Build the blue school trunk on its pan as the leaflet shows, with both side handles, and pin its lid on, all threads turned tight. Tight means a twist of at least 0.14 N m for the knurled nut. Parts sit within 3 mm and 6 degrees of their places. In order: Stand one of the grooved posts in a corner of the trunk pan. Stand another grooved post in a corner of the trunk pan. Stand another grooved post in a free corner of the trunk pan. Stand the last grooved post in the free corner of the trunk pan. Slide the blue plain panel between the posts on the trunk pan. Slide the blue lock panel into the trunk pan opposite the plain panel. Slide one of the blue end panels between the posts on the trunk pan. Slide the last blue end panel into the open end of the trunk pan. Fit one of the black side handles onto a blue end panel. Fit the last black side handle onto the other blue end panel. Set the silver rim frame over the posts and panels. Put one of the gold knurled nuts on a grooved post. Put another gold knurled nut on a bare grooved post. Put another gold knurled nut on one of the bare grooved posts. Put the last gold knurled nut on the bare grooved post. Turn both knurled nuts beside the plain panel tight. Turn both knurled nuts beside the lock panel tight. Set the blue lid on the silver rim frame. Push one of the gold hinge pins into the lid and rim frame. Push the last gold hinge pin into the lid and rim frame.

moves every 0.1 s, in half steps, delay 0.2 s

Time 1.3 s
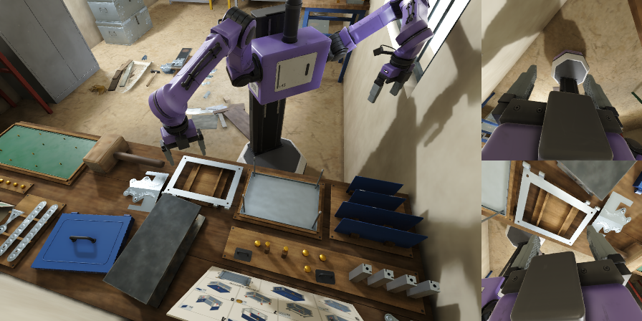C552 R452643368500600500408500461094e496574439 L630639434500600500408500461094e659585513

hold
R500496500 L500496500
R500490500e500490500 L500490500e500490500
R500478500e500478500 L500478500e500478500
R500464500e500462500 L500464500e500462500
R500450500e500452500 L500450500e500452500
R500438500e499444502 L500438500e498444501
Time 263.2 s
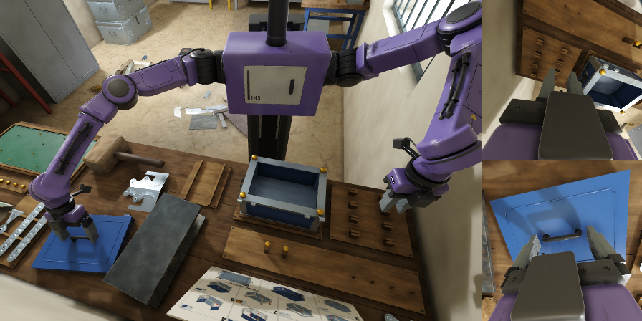C552 R361684316498594466400500505094e403603402 L590634317500600500400500509027e628561391

R500502500500500500460
R500500500500500500460
R500500500500500500490
R500498500500500500490
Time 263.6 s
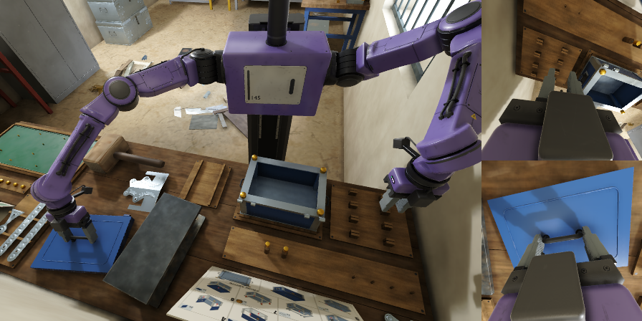C552 R361685316498594466400500505078e403604402 L591634318500600500400500509027e628561391

R500482500500500500490
R501456502
R504410513e480448544
R513370528e470432572
R533344540e464426595
R556342546e467436604
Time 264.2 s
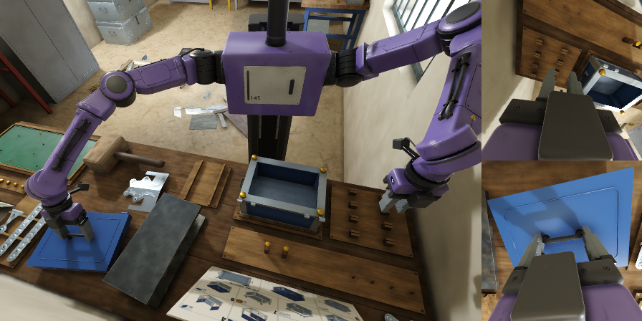C552 R361677316498594466400500505078e402601404 L590635317500600500400500509027e628561391

R584352548500496500500e471454605
R606368545500488500500e476480599
R629386544500462500500
R643400544499434498500
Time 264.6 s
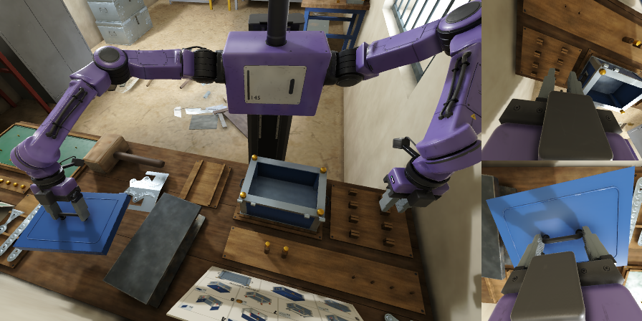C552 R370653323498594466400499505078e397590419 L590634318500600500400500509027e628561391

R655416542499414498500
R663430542499406498500
R671442540500406500500
R677452538500406500500
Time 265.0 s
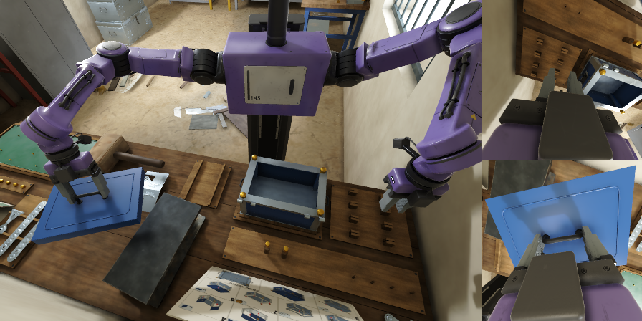C552 R392638330509594467404500472078e394591432 L590634318500600500400500509027e628561391

R679462537502410499500
R681468537502412499500
R680478535502414499500e516460464
R682484534499414498500
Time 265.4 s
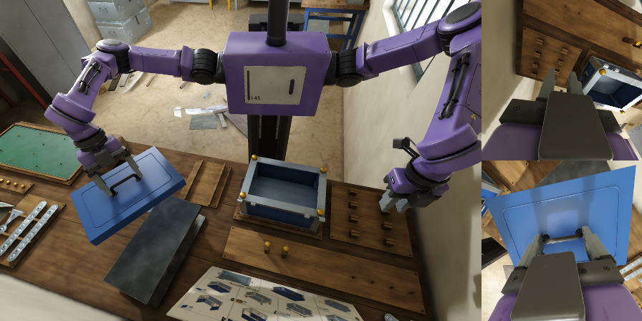C552 R419631336524594476430500429078e394589433 L590634317500600500400500509027e628561391

R681492532499416498500
R681496530499416498500
R681500530499416498500
R681506530501416498500
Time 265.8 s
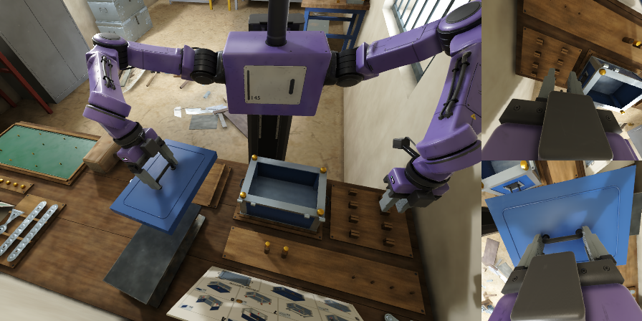C552 R448629342532594490470500405078e397582426 L590634317500600500400500509027e628561391

R678510529501416498500e568458400
R676516528502414499500e579468390
R675520526499412498500
R675524526499408498500
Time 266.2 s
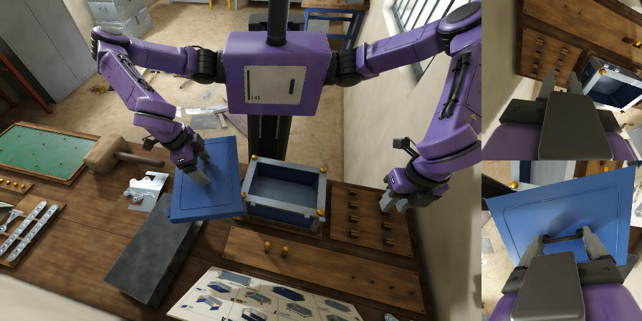C552 R475630346533594506516500401078e406573413 L591634317500600500400500509027e628561391

R671528525499404498500
R666532524501402498500
R653536522501400498500e634528396
R640542520501402498500
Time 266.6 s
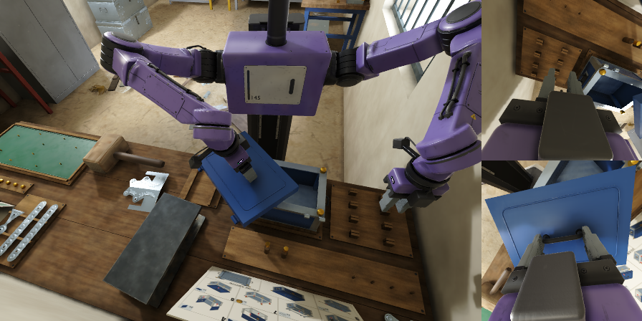C552 R502634350525594521562501422078e422570394 L590634317500600500400500509027e628561391

R625554518501416498500
R612564516501436496500
R579552513499460496500
R545532509
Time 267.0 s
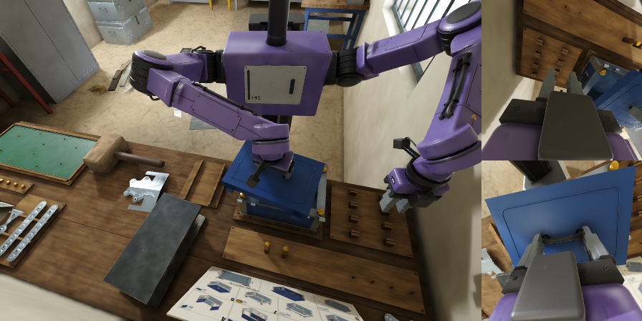C552 R523642353512594532593501462078e444574379 L591634317500600500400500509027e628561391

R518512505499492498500
hold
hold
hold
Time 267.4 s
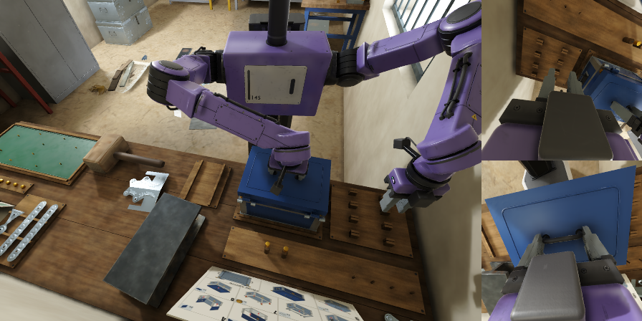C552 R531647354509594533597500474078e453579375 L591634317500600500400500509027e628561391

R501506502494500502500
R501514502490500503500
R499520502
R499520502
